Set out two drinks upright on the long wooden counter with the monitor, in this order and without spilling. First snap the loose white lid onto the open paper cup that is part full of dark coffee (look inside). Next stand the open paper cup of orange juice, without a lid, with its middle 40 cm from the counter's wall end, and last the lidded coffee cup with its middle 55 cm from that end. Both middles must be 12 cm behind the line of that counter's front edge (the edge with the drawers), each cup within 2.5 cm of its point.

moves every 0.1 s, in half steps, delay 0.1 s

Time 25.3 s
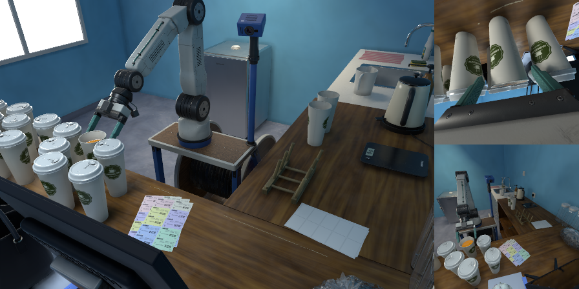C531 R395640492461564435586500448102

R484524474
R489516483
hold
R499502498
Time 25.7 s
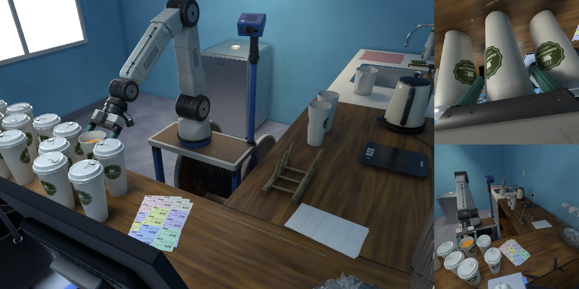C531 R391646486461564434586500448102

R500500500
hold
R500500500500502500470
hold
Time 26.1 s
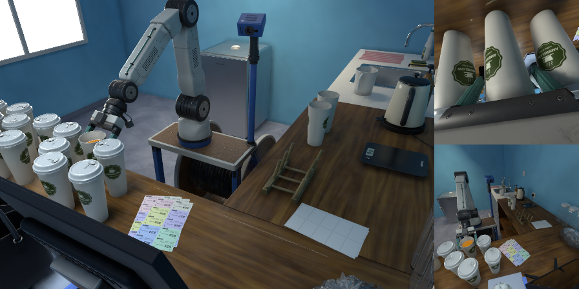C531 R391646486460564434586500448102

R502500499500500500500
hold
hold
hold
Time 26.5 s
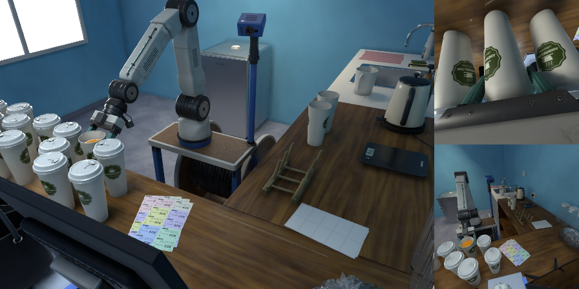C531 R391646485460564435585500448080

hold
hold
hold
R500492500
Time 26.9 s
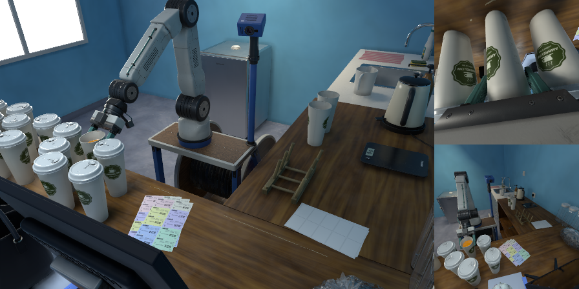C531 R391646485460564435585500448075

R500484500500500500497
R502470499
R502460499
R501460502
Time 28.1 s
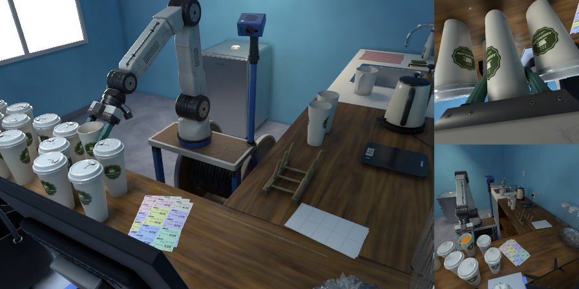C531 R391635485460564435585500448074

R500416500
R501392502
R500380500
R503380501
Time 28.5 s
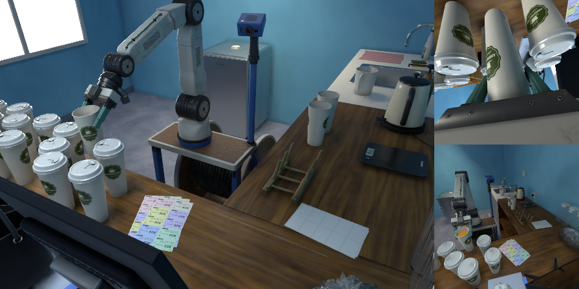C531 R391615486460565435585500448074

R507388496498498501500
R518406488498496501500
R532428479500492500500
R552450466500488500500
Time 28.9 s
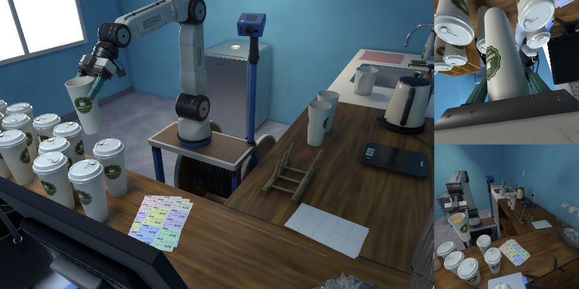C531 R394593484462564434587500450074

R570466454498484501500
R591484440498480501500
R602498432500476500500
R607508429500476500500
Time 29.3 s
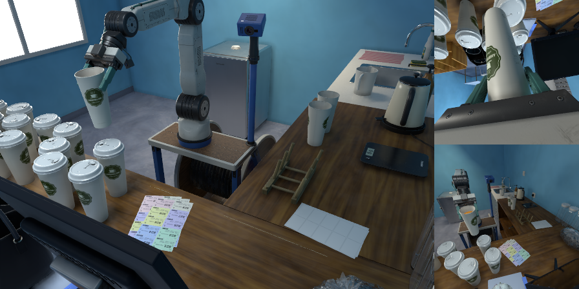C531 R411587472471564429592500462074

R608512431498476501500
R608520431498476501500
R606524430500476500500
R606530430500478500500
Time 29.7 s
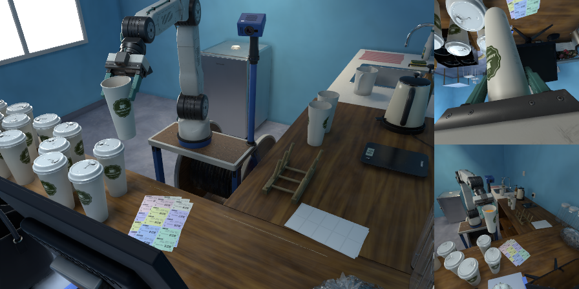C531 R434591457484564425598500479074

R605534433498480501500
R603538434498480501500
R603540434499480498500
R601542435499482498500
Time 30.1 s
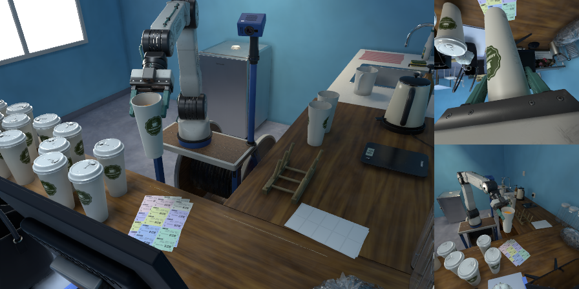C531 R457599442495564424600500494074

R601540435500484500500
R601540435500484500500
R601540435498484501500
R601540435498484501500
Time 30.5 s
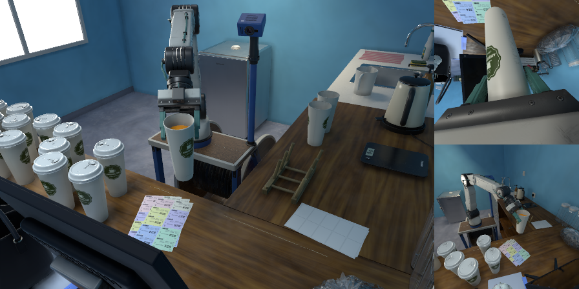C531 R480608427505565424600500506074

R601540435500486500500
R600540436499486498500
R600542436497486499500
R600540436498488501500
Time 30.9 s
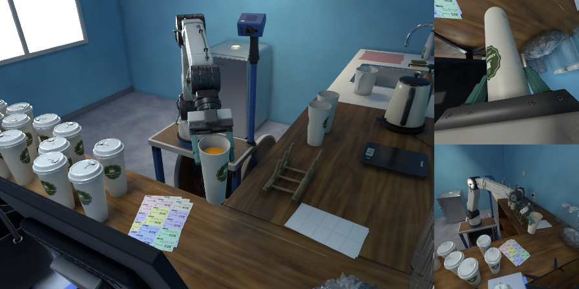C531 R500617414512565425599500516074

R601542435500488500500
R595546436500488500500
R589554441497490499500
R572560453497492499500
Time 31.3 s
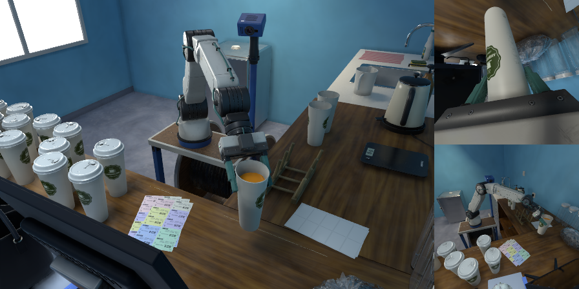C531 R524628398519565426597500526074

R552560466
R526548481500498500500
R511536494
R498516501
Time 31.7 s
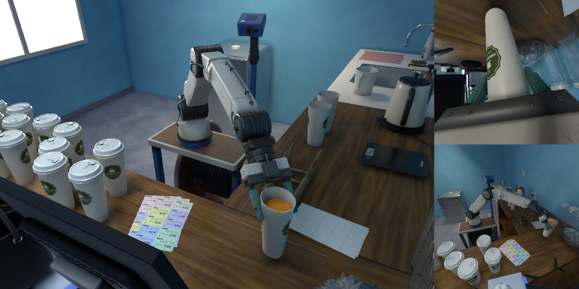C531 R534640391522565427596500529074

hold
hold
hold
hold
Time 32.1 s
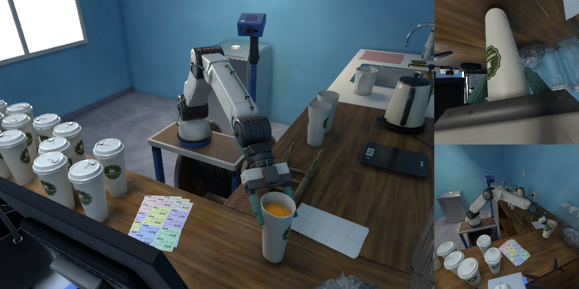C531 R534642392522565427596500529074

R500502500497500499500
R500506500
R498510501499500498500
R498510501499500498500
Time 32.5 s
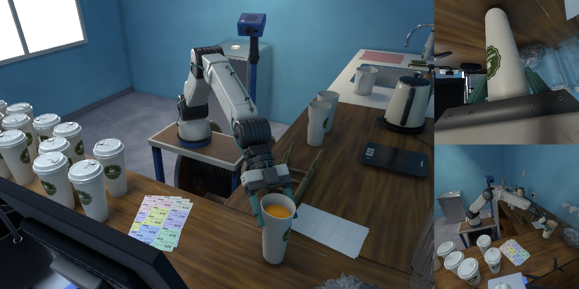C531 R534643391522564426596500529074

R500510500
R501508502
hold
hold
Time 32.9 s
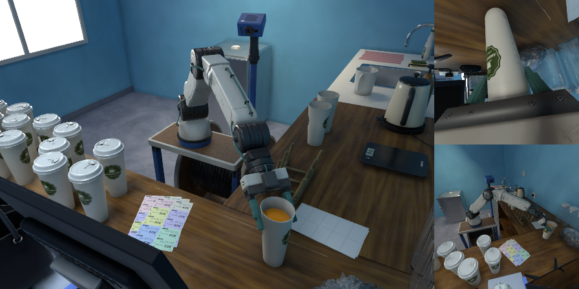C531 R534645391522563426596500529074

hold
R500504500500500500506
R500506500
R500508500
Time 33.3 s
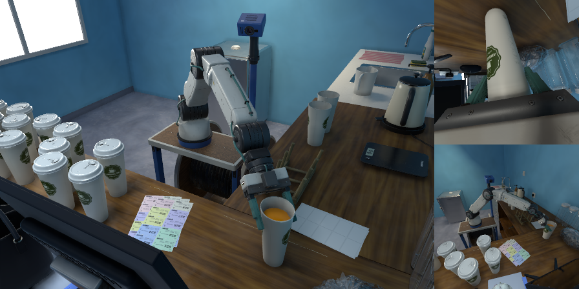C531 R534645392522563426596500529074

R500510500
R500508500
R500508500
hold
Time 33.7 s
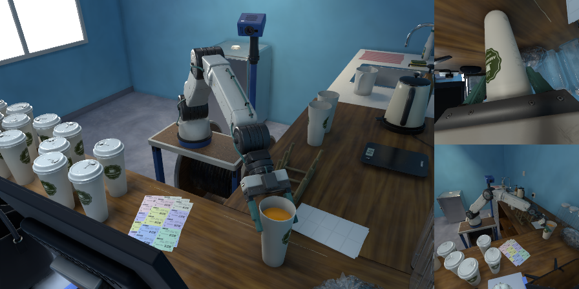C531 R534647392522563426596500529081

hold
hold
R497502499500500500521
hold
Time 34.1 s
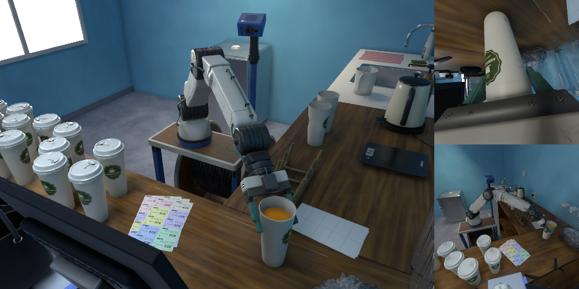C531 R534648392522563426596500529081

R500502500
hold
hold
R500498500
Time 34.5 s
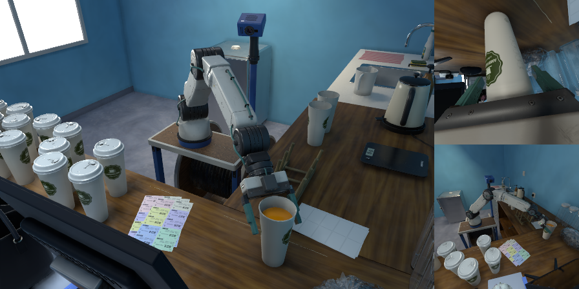C531 R534648391522563426596500529102

hold
hold
R495490512
R491478525
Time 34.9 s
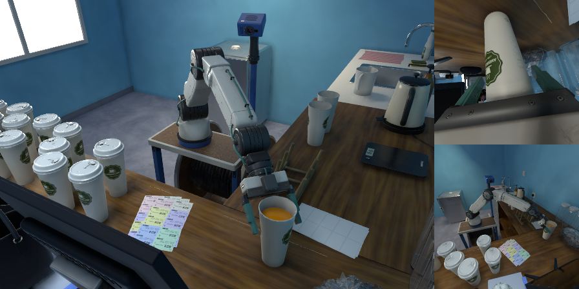C531 R534648392522563426596500529102

R489462542
R484456551
R477456555
R467470554500502500500
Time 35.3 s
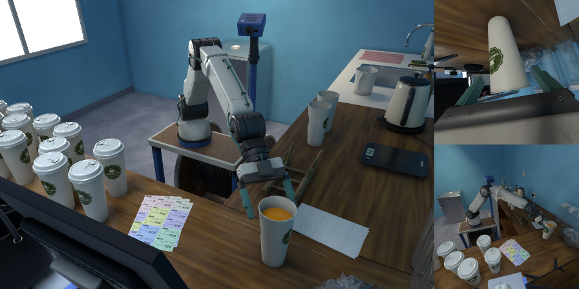C531 R530640401522563426596500529102

R446482560498506501500
R426492569497508499500
R412500574495508498500
R407508572492510498500
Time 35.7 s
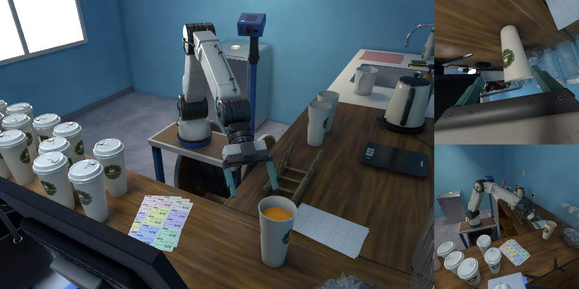C531 R517636415519561423597500524102

R406510570490512498500
R403510570490512498500
R403510570490512498500
R402510570487514498500
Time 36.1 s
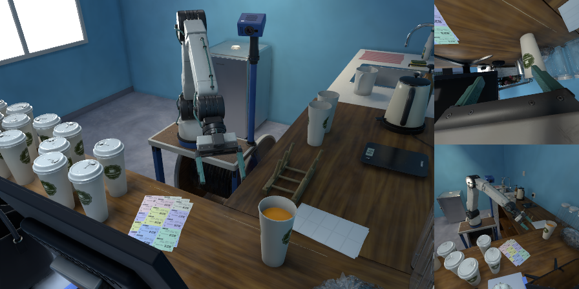C531 R496638431513555417599500516102

R402510570487514498500
R401508569488516499500
R401508569487518500500
R399510570487518500500
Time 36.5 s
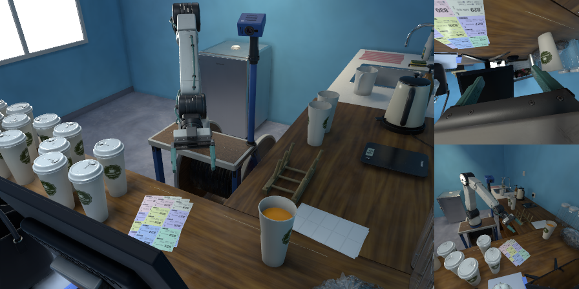C531 R475640447504546411600500505102

R400510571487518500500
R402508570488520502500
R399508570488520502500
R399510570488522502500
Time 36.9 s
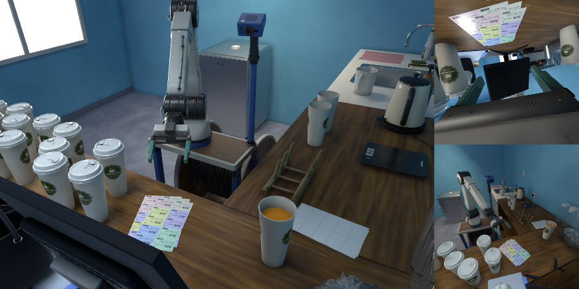C531 R453642463491536407600500491102

R398512568489524501500
R396512564492524502500
R400514551492524502500
R411516536492522502500
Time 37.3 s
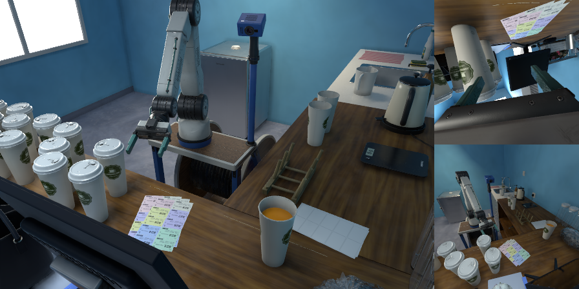C531 R431645478476529407597500475102

R431516519496516502500
R454510507498510501500
R478506501
hold
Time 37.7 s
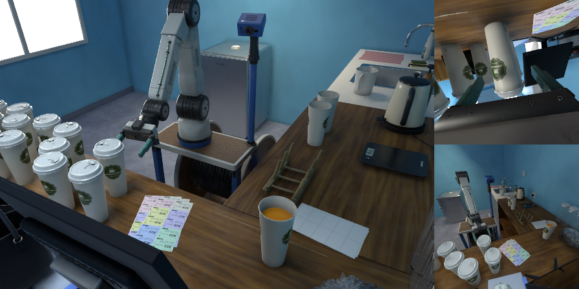C531 R419648482467526409594500465102

hold
hold
hold
R496502488
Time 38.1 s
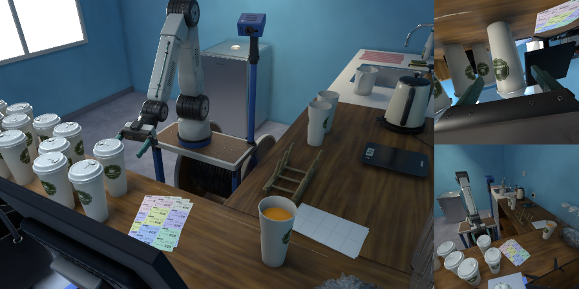C531 R418648482466526410594500465102

R491506475
R486512460
R480516450
R480518445
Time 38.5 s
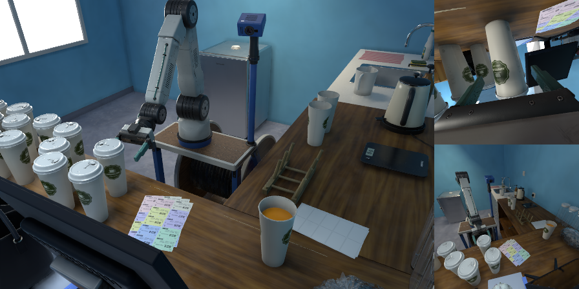C531 R415650475466526410594500465102

R484514452
R488508465
R491506478
R494504489
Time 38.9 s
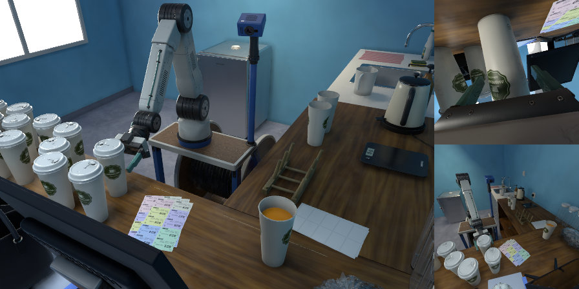C531 R412652466466526410594500465102

R498500496
hold
hold
R500500500500500500463
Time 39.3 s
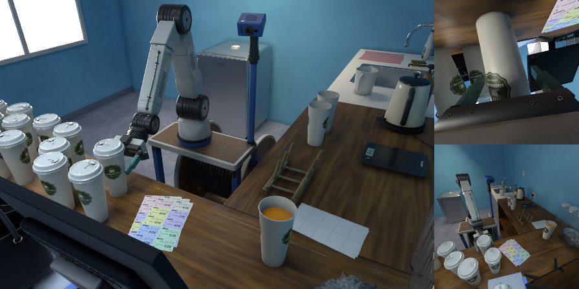C531 R411653465466526410594500465102

hold
hold
hold
hold
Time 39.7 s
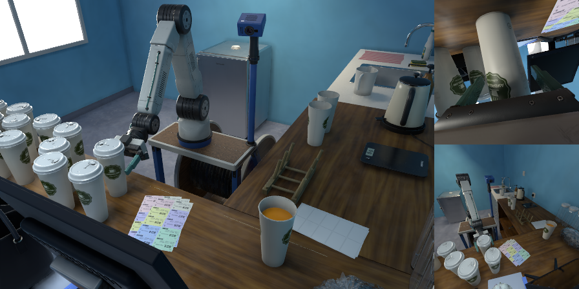C531 R411653465466526410594500465097

hold
hold
hold
hold
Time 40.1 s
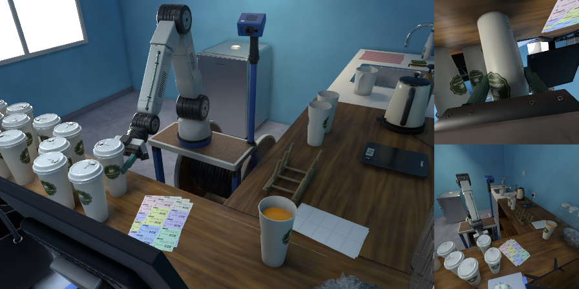C531 R411653465466526410594500465070

hold
R500492500
R500484500
R498470501
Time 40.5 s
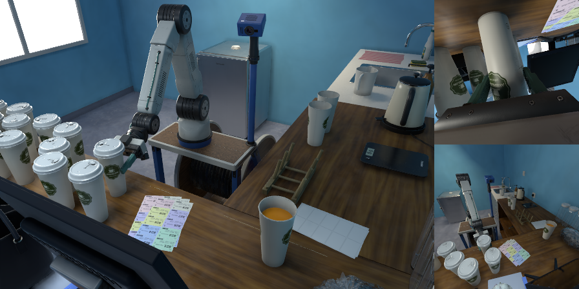C531 R411652465466526410594500465068

R498462501
R501464502
R503474501
R500486500
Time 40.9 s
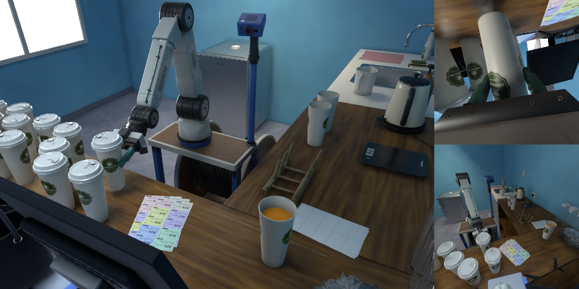C531 R411645465466526410594500465068

hold
hold
hold
R514498492500498500500
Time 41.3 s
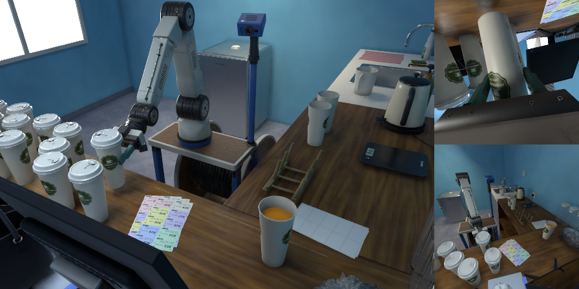C531 R411644465466526410594500465068

R529498482500496500500
R549498469498490501500
R569500459498486501500
R588500449500482500500
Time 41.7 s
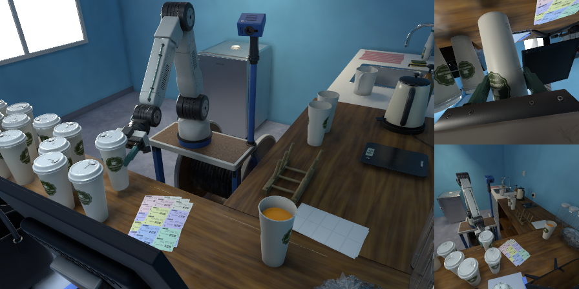C531 R419644460471525408595500470068

R601498439500480500500
R607498437500478500500
R608500436500478500500
R607498437500480500500
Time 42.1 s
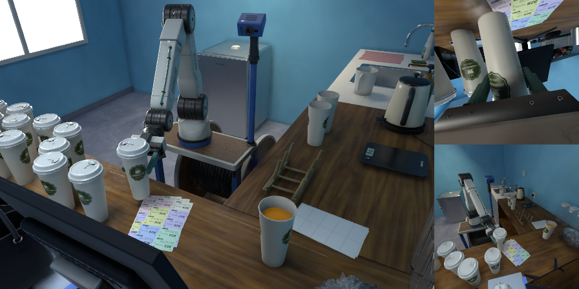C531 R442644446485526405599500484068

R608498436500480500500
R608498436498480501500
R608500436498482501500
R608500438500482500500
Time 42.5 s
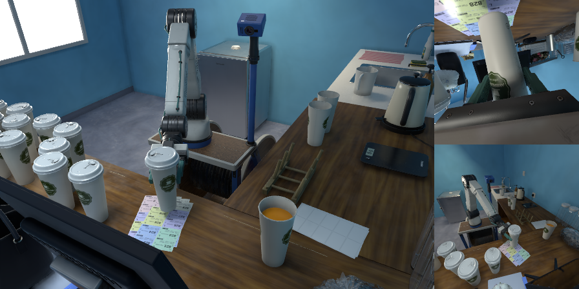C531 R465644432499526403600500499068

R608498438500482500500
R605498437500484500500
R600502440500486500500
R585508450500488500500
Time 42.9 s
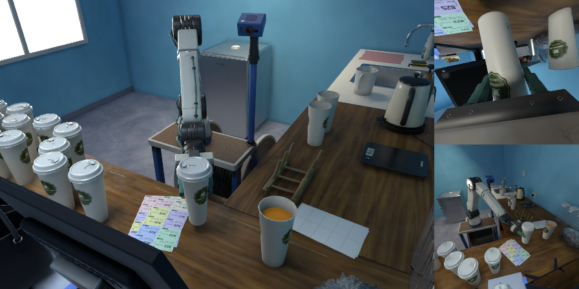C531 R489644418510526404599500511068

R563516462500490500500
R538524478
R519530490
R507526496
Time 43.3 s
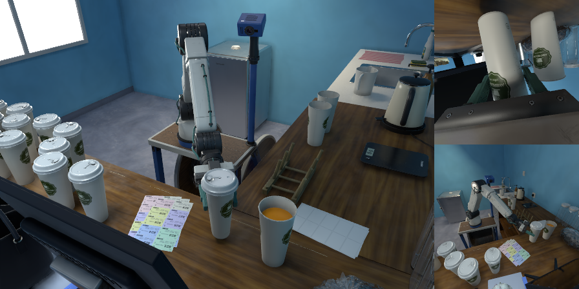C531 R501649411516526405599500516068

R499520498
R498512501
hold
hold
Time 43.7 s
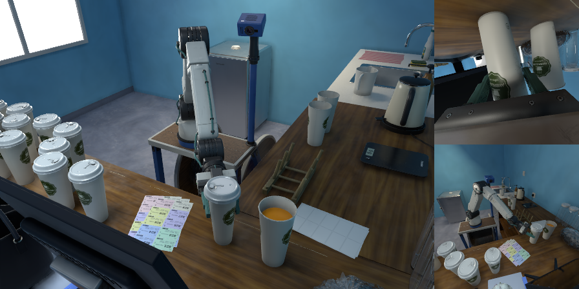C531 R501653410516526405599500516068

R500500500
R500500500500498500534
hold
R500500500500500500500
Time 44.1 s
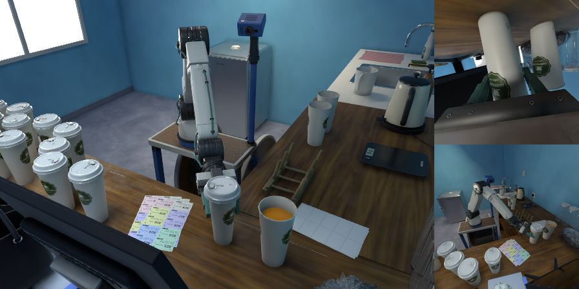C531 R501653410516526405599500517068

hold
hold
hold
hold
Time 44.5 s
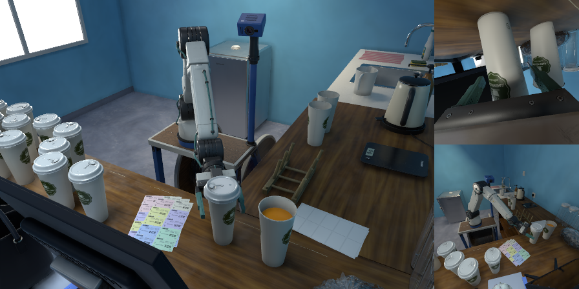C531 R501653410516526405599500517102

hold
R497492515
R494480535
R490460562
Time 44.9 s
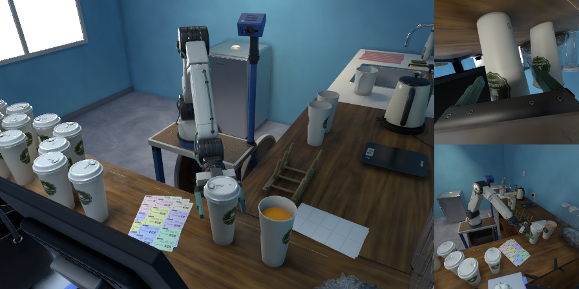C531 R501652413516526405599500517102

R488446579
R487430582
R487428570
R491438550
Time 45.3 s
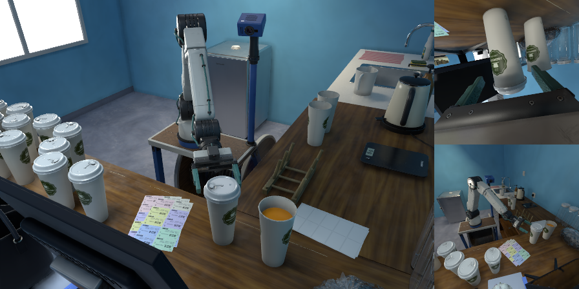C531 R498639429516526405599500517102

R494458531
R498480513
hold
hold
